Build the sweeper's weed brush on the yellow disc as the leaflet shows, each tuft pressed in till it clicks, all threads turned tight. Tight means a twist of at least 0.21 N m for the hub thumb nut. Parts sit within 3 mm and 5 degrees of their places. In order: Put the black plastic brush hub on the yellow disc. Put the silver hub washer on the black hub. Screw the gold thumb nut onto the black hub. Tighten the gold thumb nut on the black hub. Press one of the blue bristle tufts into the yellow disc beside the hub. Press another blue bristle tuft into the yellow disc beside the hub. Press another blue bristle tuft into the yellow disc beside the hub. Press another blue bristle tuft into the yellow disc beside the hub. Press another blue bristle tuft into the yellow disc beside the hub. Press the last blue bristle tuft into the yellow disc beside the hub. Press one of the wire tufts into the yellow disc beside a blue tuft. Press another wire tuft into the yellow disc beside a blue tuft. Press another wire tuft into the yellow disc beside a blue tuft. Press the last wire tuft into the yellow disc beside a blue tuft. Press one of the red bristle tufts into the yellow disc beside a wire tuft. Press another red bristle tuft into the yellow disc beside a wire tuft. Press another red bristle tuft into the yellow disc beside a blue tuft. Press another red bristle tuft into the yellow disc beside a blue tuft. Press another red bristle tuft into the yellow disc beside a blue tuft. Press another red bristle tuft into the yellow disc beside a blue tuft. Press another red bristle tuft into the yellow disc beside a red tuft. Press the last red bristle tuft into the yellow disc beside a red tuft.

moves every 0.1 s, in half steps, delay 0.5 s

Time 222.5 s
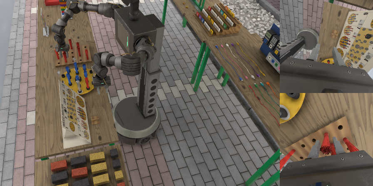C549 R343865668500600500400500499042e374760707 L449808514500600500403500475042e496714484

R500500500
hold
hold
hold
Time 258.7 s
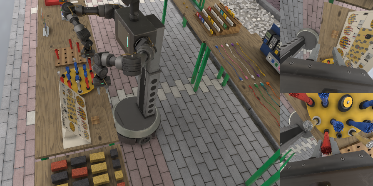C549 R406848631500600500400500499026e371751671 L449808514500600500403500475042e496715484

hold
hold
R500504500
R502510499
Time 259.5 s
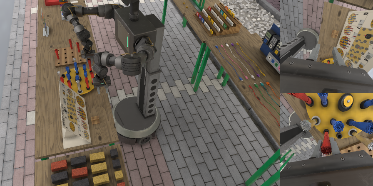C549 R406849631500600500400500499026e371752672 L449808514500600500403500475042e496715484

R500512500
hold
hold
hold
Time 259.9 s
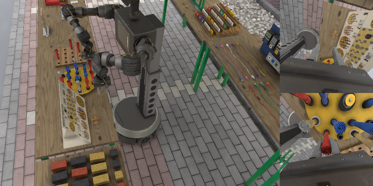C549 R407853631500600500400500499026e371755671 L449808514500600500403500475042e496715484

R500512500
R500526500
R500532500
R500532500
R498536501
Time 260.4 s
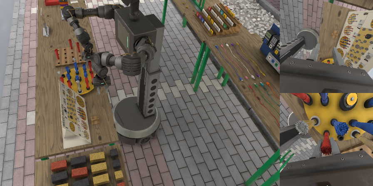C549 R407855631500600500400500499026e371757671 L449808514500600500403500475042e496715484

hold
R499524503
R501510502
R501502502
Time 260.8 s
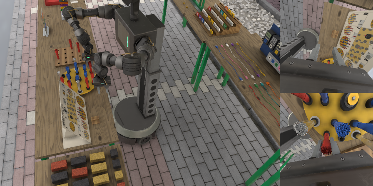C549 R406857631500600499400500499026e371759672 L450808514500600500403500475042e496714484

R501496502
R500494500
R502494499
hold
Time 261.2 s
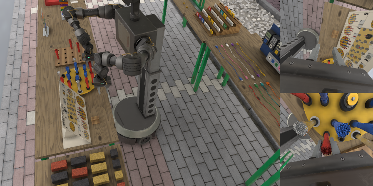C549 R406857631500600499400500499026e371759672 L449808514500600500403500475042e496715484

hold
R502494499500500500516
hold
hold
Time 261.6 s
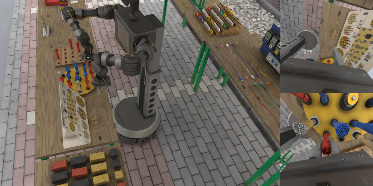C549 R406857631500600500400500499026e371759671 L449808514500600500403500475042e497715484

hold
hold
hold
hold
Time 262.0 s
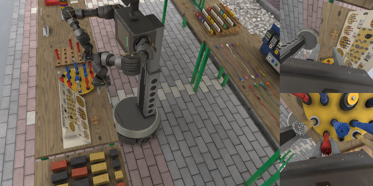C549 R406856631500600499400500499031e371759671 L449808514500600500403500475042e496715484

R500462500
R500422500e500426504
R495392503e506400510
R487394510e508400528
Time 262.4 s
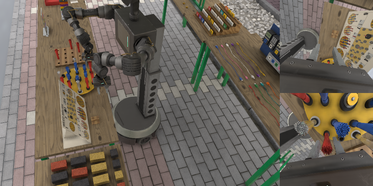C549 R406856631500600500400500499042e371758671 L449808514500600500403500475042e496715484

R456418527
R423450543
R403484556
R396502560
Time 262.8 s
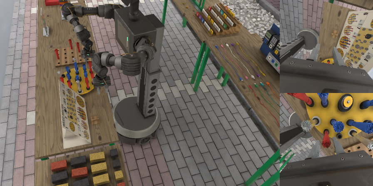C549 R406844631500600499400500499042e371747672 L449808514500600500403500475042e496715484

R396512560
R397512557
R398510556e512508561
R397510557e512504549
